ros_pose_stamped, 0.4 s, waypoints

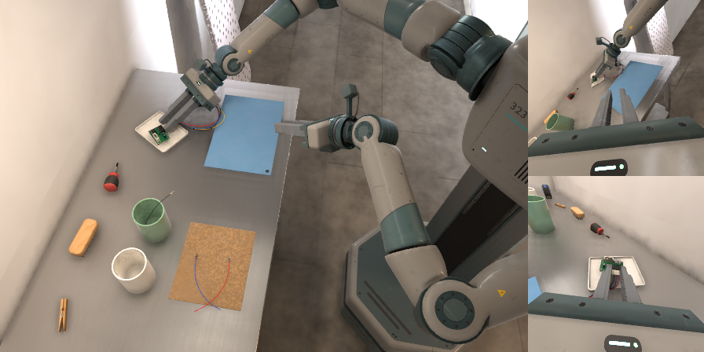R 603 -717 929, 88 -1 -48, -2 -100 0, 20. L 414 -409 1083, 22 -81 -54, -94 -2 -34, 19. Camera 834 91 1851, -32 -45 -83, -81 58 0
right_pose: {position: {x: 0.6026, y: -0.7171, z: 0.9287}, orientation: {x: 0.860, y: -0.007, z: 0.510, w: 0.004}}
right_gripper: {position: 0.0199}
left_pose: {position: {x: 0.4140, y: -0.4090, z: 1.0832}, orientation: {x: 0.571, y: -0.667, z: 0.432, w: 0.208}}
left_gripper: {position: 0.0188}

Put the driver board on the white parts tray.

right_pose: {position: {x: 0.6019, y: -0.7156, z: 0.9270}, orientation: {x: 0.861, y: -0.007, z: 0.509, w: 0.004}}
right_gripper: {position: 0.0000}
left_pose: {position: {x: 0.4139, y: -0.4091, z: 1.0833}, orientation: {x: 0.570, y: -0.667, z: 0.432, w: 0.208}}
